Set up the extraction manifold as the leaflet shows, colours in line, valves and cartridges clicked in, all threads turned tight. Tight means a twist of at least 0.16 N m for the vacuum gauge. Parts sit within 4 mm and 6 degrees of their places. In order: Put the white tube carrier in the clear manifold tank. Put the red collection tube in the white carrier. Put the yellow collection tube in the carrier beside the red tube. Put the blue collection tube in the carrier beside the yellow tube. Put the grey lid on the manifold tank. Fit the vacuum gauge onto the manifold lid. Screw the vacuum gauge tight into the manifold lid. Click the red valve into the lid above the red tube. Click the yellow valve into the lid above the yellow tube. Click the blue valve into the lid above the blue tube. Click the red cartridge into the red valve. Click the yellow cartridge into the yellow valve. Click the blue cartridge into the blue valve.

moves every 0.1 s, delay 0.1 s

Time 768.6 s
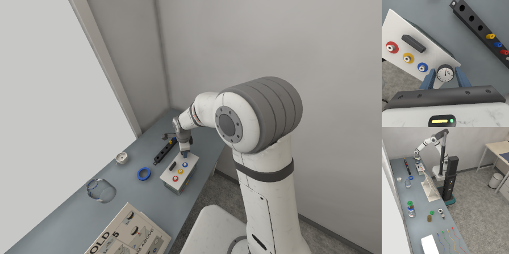C545 R490654350499600500461500592049e523531290 E533546

R499500500500447500500
R500499500500448500500
R500499500500448500500
R500500500500447499500
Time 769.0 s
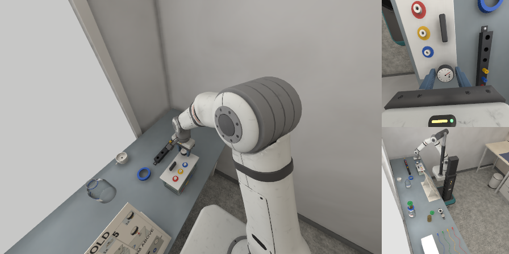C545 R490654350500600500408500539049e523531290 E533546

R500500500501447499500
R500500500500459500500
R500500500500479500500
hold
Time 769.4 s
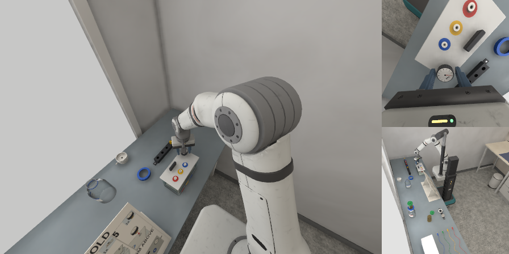C545 R490654350500600500403500475049e523531290 E533546

hold
hold
R501499500500500500488
hold
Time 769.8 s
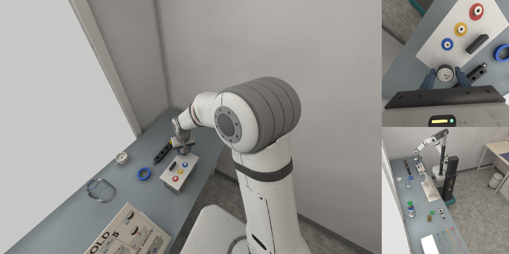C545 R490654350500600500404500473049e523531290 E533546

hold
hold
hold
hold
R499500500500512500500
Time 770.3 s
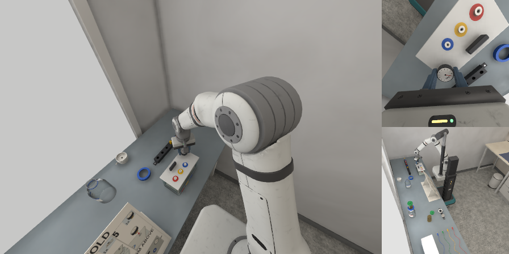C545 R490654350500600500404500473039e523531290 E533546

R499500500500533501500
R500500500500548501500
R500500500500552501500
R500500500500553500500
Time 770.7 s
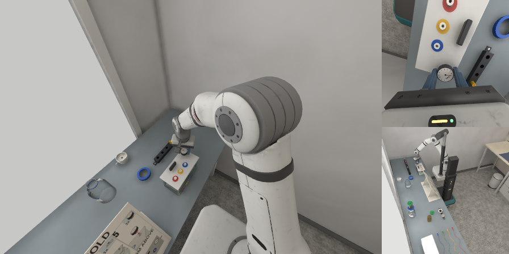C545 R490654350500600500405500532039e523531290 E533546

R500500500500553500500
R500500500500553501500
R500500500500553501500
R500500500500553501500
